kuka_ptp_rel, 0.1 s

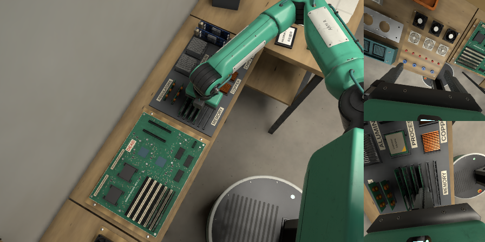R joints 58 66 -77 123 -111 86 -20, 445 -321 22, -1 -5 -100, -97 22 0, 2. L joints 92 65 -83 115 95 -98 51, 511 333 224, 0 0 -100, 0 -100 0, 110. Torso joints 635. Base. Camera 399 97 981, 10 -33 -94, -96 -27 0

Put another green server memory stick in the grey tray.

R: PTP_REL {A1 -0.46, A2 0.41, A3 0.03, A4 -0.12, A5 0.00, A6 -1.14, A7 -0.44}
R: GRIP(0.3)
